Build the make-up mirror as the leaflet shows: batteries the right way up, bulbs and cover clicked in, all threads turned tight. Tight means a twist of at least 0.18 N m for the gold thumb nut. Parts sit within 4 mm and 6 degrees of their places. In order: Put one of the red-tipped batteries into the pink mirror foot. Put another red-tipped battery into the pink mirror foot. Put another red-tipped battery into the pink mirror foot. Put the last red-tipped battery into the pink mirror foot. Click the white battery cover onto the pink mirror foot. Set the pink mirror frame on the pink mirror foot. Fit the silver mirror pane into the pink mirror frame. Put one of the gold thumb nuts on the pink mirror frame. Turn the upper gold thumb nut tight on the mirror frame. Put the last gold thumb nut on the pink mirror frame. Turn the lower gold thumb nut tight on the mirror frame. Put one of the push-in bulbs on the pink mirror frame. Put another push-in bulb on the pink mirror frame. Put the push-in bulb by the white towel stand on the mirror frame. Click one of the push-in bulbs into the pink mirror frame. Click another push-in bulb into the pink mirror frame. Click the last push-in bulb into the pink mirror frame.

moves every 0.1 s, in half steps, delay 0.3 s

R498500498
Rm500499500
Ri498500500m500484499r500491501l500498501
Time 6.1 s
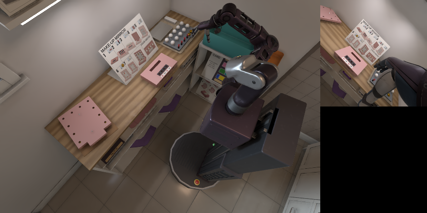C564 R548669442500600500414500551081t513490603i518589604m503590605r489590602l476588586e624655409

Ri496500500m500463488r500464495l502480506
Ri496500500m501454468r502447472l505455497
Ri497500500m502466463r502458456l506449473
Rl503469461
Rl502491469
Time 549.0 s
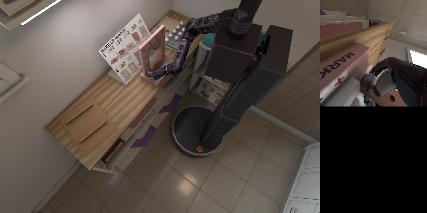C564 R472732428436548560435509424027t514519604i520559606m506558605r492535547l482535543e541675472

hold
R498500502
R500500502
R502500502
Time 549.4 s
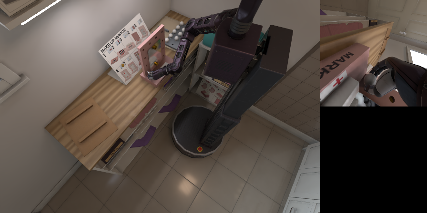C564 R472732428437548560435509424027t514519605i520559606m506558605r491536547l482535543e541675472

R502498502
hold
R498496500
R496496498
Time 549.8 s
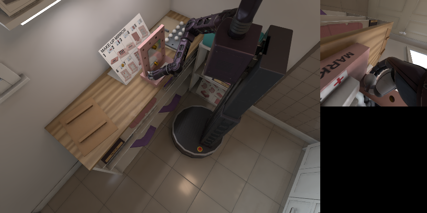C564 R473732428436548560435509424027t513519605i520559605m506558605r491536547l482535543e541675472

R494498496
R494500496
R494502496
hold
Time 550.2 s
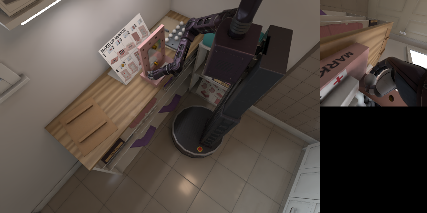C564 R473732428437548560435509424027t513519605i520559605m506558605r491536547l482535543e541675472

R498504498
R498506500
R498506500
R500504502
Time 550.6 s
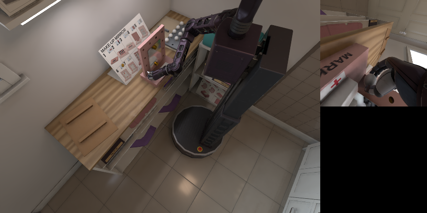C564 R472732428437548561435509425027t513519605i520558605m506558605r491536547l482535543e541676471

hold
R502502504
R502500504
R502498502
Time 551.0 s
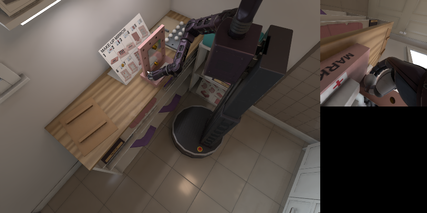C564 R472733428436548561435509425027t513519605i520558605m506558605r491536547l482535543e541676471

R502496500
R498496498
R496498496
R496498496
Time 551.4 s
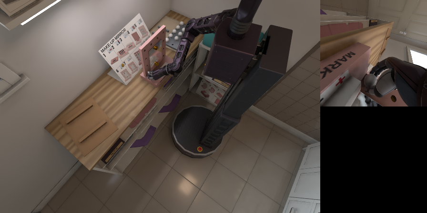C564 R472733429436548560435509424027t512519605i520559605m506558605r491536547l482535543e542675472

hold
hold
hold
hold
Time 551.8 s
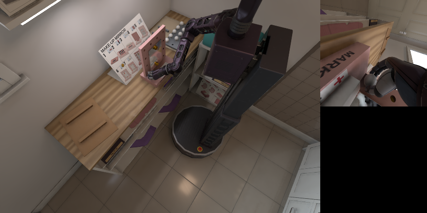C564 R472732429437548561435509425027t512519605i520558605m506558605r491536547l482535543e541675472

Rt503528490i499486496m499487495
R498500500500498500500t501514497i500493498m499494498
R496498502500498498500t500499500i499500500m501500500
R496498502t500498500i499503500m501502500
Rt500496500i499505500m501504500
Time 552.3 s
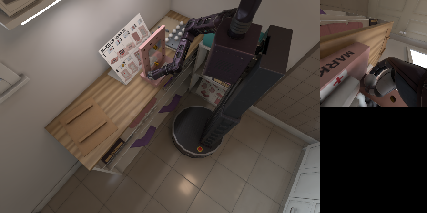C564 R472732429437548560435509424027t512519605i520558605m505558605r491536547l482535543e541675472

Rt500490500i500511500m500511500r500500501l500499502
Rt500492500i500508500m500509500r501497503
Rt500496500i500504500m499505500r500498505l501499505
Rr500499503l500500503
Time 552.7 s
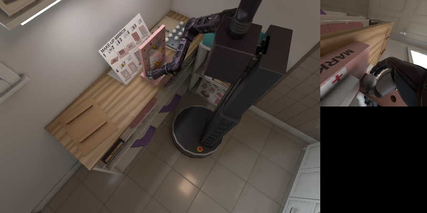C564 R471732429437549560436510424035t512515605i520563605m506562606r491536547l482535543e541675472

R502498496t500501500r500500502l500500502
R511492489r500500502l500500501
R520486482l500500501
R526480474r500500502l500500501
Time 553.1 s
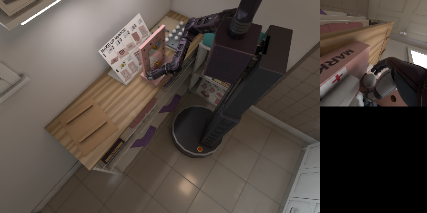C564 R471732429437549560436510424047t512509605i520569605m505569606r491534552l482534547e541675472

R531476470500500500500r500500502l500500501e500500500
R526480474
R518486481l501500501
R509494489r500500501
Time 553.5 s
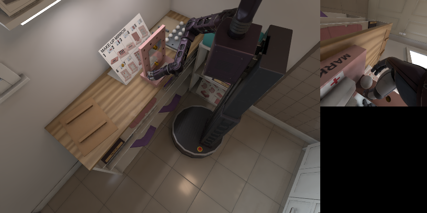C564 R476729425437549560436510424047t512509605i520569605m505569606r492534554l481534548e542675472

hold
Rl500499501
hold
B499500499
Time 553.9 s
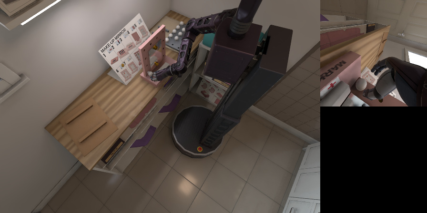C564 R479726422436549560436510424047t512509605i520569605m505569606r492534555l482534549e542675472

B491501490
B479503475
B470504466
B472504469
B485502483
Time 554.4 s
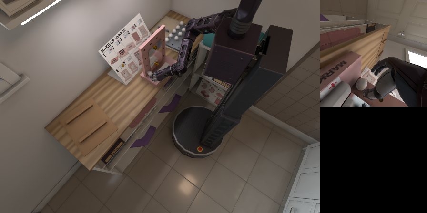C564 R481727423438549561434510425047t512509605i520569605m505569606r492534556l482533550e548676471

hold
hold
hold
hold
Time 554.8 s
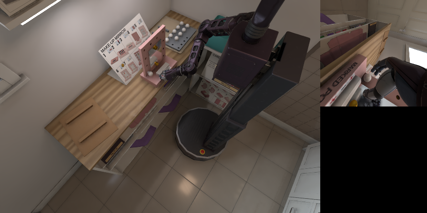C564 R495726423442548566429510430047t512509605i520569605m505569606r492534556l482533550e560676468

hold
hold
hold
hold
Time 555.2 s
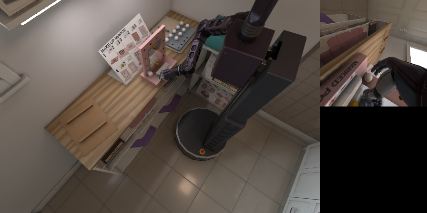C564 R493727425442549565429510430047t512509605i520569605m505569606r492534556l482533550e560676468

R508500519492506501500
R519498542484514503500
R525498560480520504500
R526496568475522506500
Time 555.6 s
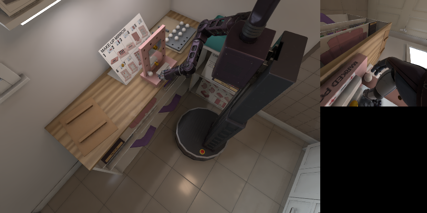C564 R493727425442549565429509430047t512509605i520569605m505569606r492534556l482533550e561675469

R528498573473524506500e557478537
R530498573473524506500e558474533
R528498573473524506500e558474529
R530498575473524506500e560472527
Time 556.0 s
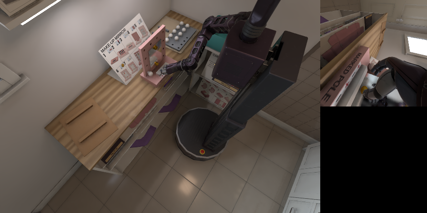C564 R499726438450559564419496441047t512509605i520569605m505569606r492534556l482533550e573672477

R530498575473524506500
R530498575474524504500
R528498575474524504500
R526498574473524506500
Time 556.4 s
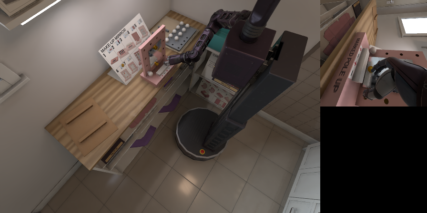C564 R505726454459569559411482459047t512509605i520569605m505569606r492534556l482533550e586666482

R524498578473524506500
R517498584473524506500
R507498591473524506500e521470510
R496498596474524504500
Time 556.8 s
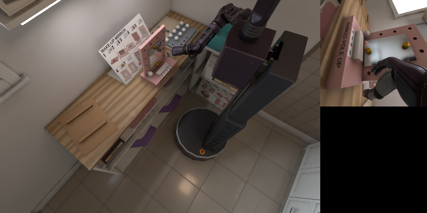C564 R512726472466580550406471482047t512509605i520569605m505569606r492534556l482533550e597660485

R482498601476522504500
R470498602478520504500
R462496597482518505500
R460498595484516503500
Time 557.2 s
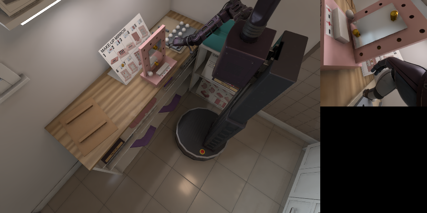C564 R513727490471587540406467502047t512509605i520569605m505569606r492534556l482533550e599656487

R461508589484516503500
R466518575486514503500
R478528546
R493532517498504502500
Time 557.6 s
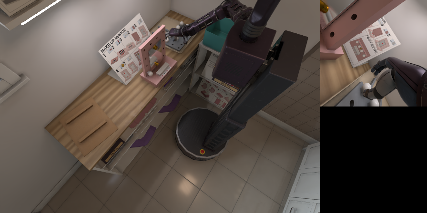C564 R505727511473591531408466519047t512509605i520569605m505569606r492534556l482533550e591657487

R500522500
hold
hold
R500500498
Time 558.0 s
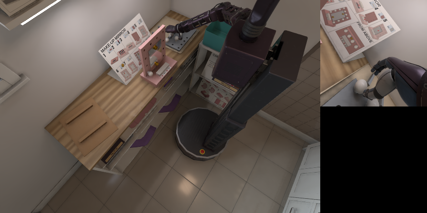C564 R501733520473593526410466526047t512509605i520569605m505569606r492534556l482533550e586662484

hold
hold
R502512496
R502526494500500498500t500504500i500495500m500495500
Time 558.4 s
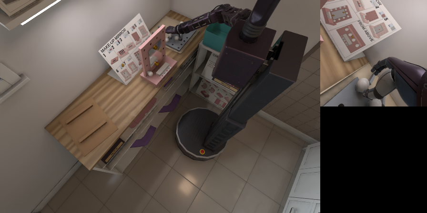C564 R501734520473592527410466526047t512509605i520569605m505569606r492534556l482533550e586663484

R502528496
R500522498t500505500i500495500m500494500
R500514498t500505500i500495500m500494500
Ri500494500m500494500
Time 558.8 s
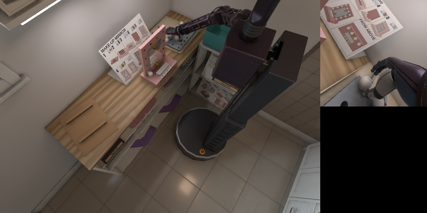C564 R501737519474593527409467526042t512511605i520566606m505566606r492534556l482533550e585666482

R500498498502500500500t500505500i500495500m500494500
Rt500505500i500494500m500499500
Rt501507498i500497499m500497498
Rt502518495i499492497m500491496r500500498l500500498
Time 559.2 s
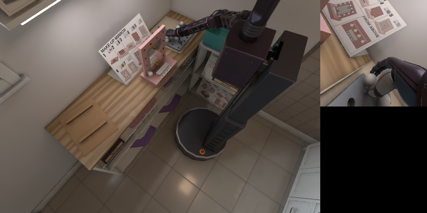C564 R501740519474593527409467526031t512516605i520560606m505559606r492534556l482533550e584668481

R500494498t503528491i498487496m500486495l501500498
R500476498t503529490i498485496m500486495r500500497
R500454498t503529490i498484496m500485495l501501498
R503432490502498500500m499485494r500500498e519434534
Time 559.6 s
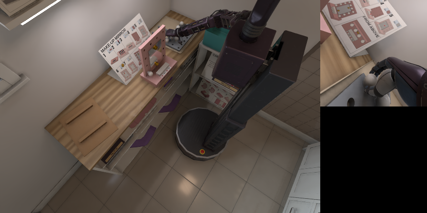C564 R502740519474593527409467526028t513518604i520559605m505558605r492534555l482533549e584668481

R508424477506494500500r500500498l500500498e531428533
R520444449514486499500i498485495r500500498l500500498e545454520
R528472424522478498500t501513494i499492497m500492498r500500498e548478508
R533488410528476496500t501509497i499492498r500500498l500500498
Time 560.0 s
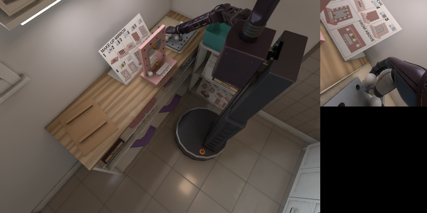C564 R502729518473592528409466525016t513525603i519554605m505553604r492534552l483534547e588656487

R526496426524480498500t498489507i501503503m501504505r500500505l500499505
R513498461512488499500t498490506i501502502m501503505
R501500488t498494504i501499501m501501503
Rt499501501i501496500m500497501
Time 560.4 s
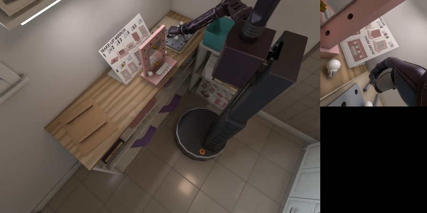C564 R508723503470587539406465506000t514541599i519547604m505542601r492533550l482533545e597653488

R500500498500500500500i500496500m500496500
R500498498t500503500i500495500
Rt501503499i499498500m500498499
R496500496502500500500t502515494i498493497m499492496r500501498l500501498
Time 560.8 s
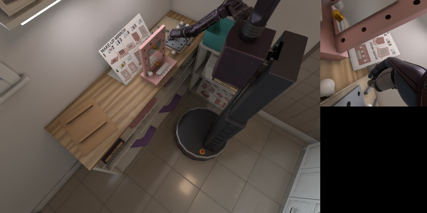C564 R508723501469586541406465501000t512534604i520546605m505544605r492533555l482532550e598653488

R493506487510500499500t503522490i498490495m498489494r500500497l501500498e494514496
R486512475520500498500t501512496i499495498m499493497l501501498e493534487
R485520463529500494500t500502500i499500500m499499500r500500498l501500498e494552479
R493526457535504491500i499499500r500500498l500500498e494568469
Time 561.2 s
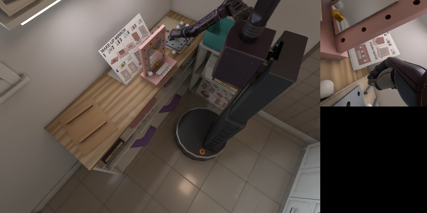C564 R508723501469585542406465501000t513537604i519543605m506541605r492534554l482533549e597655488

R505530460537510487500m499499499r500500498l500500498e501574462
R521530464534514483500t500503498r500501498e508574454
R533528471528516480500l500501499e514562457
R534522479520516480500l500501500e513548463
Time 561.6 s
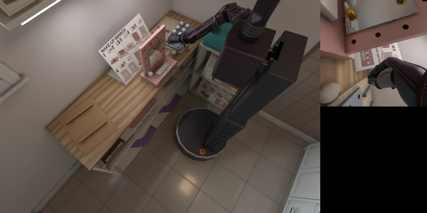C564 R506728494474576560404471496000t514537604i520544605m505541605r492534552l483533546e596668482

R523514488511510485500e510530475
R510506495t500504499m500498499r500500501
R502502496502502498500
hold
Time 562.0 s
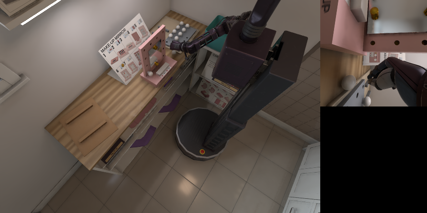C564 R513733489491566574401485502000t514536604i520544605m505541605r492535550l482534545e599678474

hold
R500514500
R500530502t499498500i500503500m501504500r500500501l500500501
R500532500t499486501i502513500m501515501r500500502
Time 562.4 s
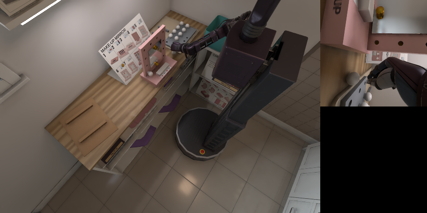C564 R514733489494565575401486503000t513537604i520544605m505541605r492534551l482534546e599679473

R500526498500498502500t499477501i502520501m501523501r499500503l500500501
R500516498t500479500i500519500m500520500l500500501
R500506500500500500500r500500502l500500501
Ri498504499l500500501
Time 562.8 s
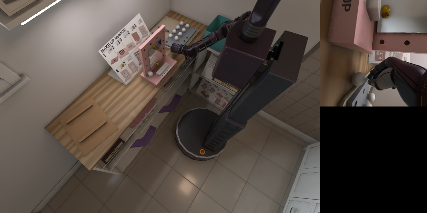C564 R514739490493565575401486503009t513529604i521551606m506551605r492534552l482534547e598681471

R498498498t500498500l500500501
Rr500499501
R500502498
R502514498l501499502
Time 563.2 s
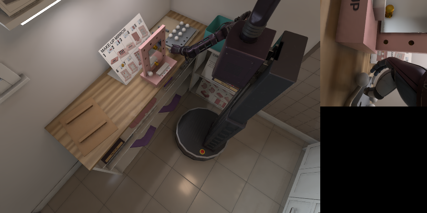C564 R514740490493565575401486503041t513513604i520566605m506566605r492534555l482534548e598682471

R502524498t500505500i500495500m500495500
R500526498
R500522498t500505500i500495500m500495500
R500512498t500504500i500495500m500495500
